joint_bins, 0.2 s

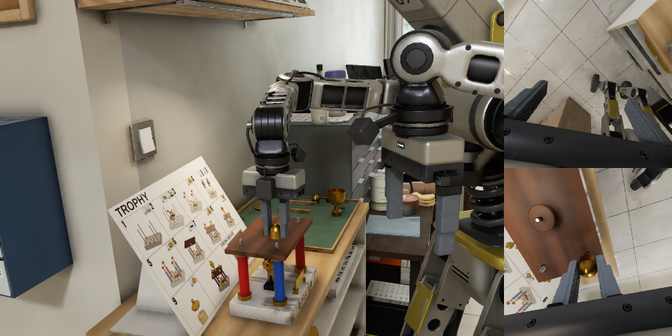R joints 98 5 -99 77 100 -84 -162, 460 32 191, 0 0 -100, -80 61 0, 24. L joints 138 77 -118 117 -72 102 -140, 342 344 305, 0 0 -100, 0 -100 0, 110. Torso joints 437. Base. Camera 629 843 535, -15 -96 -25, -98 17 -6

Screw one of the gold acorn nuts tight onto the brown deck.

127 128 128 127 128 128 127 35 128 128 128 128 128 128 128 255 128 128 128 128
